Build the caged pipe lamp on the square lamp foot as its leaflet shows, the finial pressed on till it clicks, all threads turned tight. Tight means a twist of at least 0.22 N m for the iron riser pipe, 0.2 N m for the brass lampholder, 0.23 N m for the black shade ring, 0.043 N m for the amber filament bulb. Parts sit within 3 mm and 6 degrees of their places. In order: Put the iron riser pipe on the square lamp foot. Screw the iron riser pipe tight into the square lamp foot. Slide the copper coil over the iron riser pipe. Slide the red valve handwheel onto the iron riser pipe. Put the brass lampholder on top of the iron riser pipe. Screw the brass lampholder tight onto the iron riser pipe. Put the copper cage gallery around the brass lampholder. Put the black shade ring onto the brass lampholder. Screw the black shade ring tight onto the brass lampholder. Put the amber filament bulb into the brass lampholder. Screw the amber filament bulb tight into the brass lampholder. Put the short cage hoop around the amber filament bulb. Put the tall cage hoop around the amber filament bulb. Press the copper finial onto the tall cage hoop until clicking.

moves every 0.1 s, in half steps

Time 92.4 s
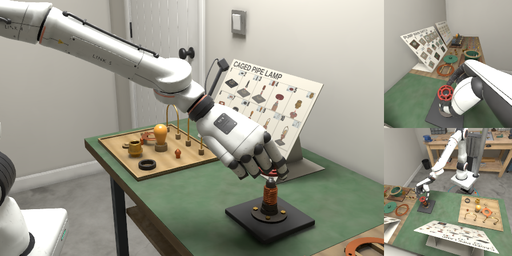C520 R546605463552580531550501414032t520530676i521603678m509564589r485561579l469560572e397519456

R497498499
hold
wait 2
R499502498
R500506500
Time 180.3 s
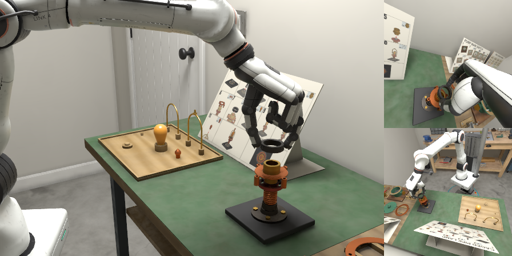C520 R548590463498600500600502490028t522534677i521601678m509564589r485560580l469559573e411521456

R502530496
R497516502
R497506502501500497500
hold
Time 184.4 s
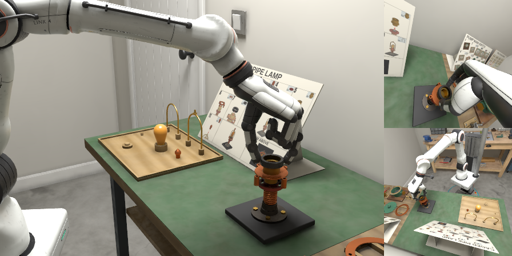C520 R547598463500600500600500490028t522533677i521601678m509564589r485560580l469559573e411521456

R499506498
R497508499
R497508499
R497506499
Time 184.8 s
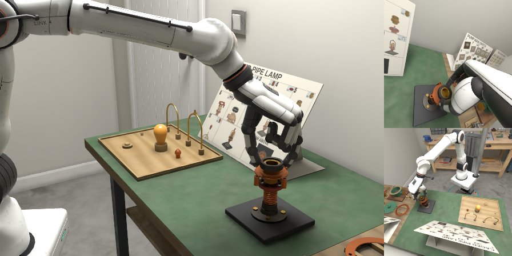C520 R547600463500600500600500490028t522533677i521601678m509564589r485560580l469559573e411521456

R499504498
R499504498
R497504499
R497504499
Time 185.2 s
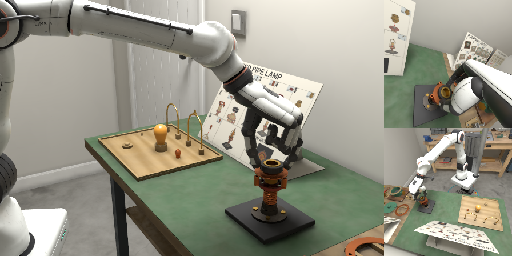C520 R547601463500600500600500490028t522533677i521601678m509564589r485560580l469559573e411521456

R499498498
hold
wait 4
Rt500505499i500495499m500500502r500500501l500500501
R498498501t500496500i500504500m500500503r500499503l500499502
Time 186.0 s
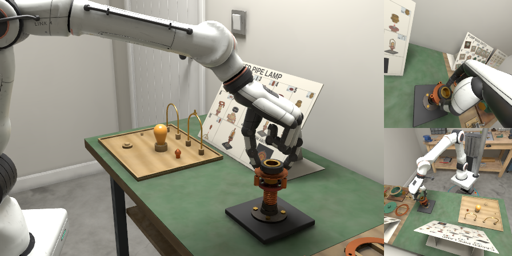C520 R547601463500600500600500490028t522533677i521601678m509564589r485560580l469559573e411521456

Rt498495500i502505500m500499504r500499504l501499503
Rt489498500i511502500m500499503l501499503
Rt479504500i520496500m500500503r500500503l501500503
Rt475511500i524489500m500500503
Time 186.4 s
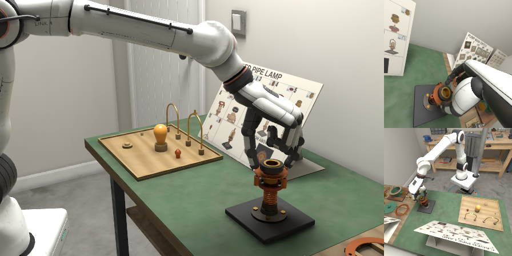C520 R548601463500600500600500490033t514529677i529605678m509563593r486559584l469558576e411521456

Rt482513499i517488500r500500502
Rt494513499i506489499m500500502l501499501
Rt504512500i497489499r500499502
Rt508511500i493489498m500500501l500500501
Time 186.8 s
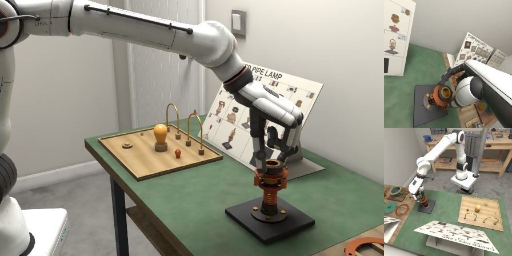C520 R548601463500600500600500490011t494544677i548589678m509564596r486559587l470557578e411521456

Rt509506501i494493499m500500501l500500501
Rt510505501i494494499
Rt512503500i493496498m500500501
Rt513503500i490497498
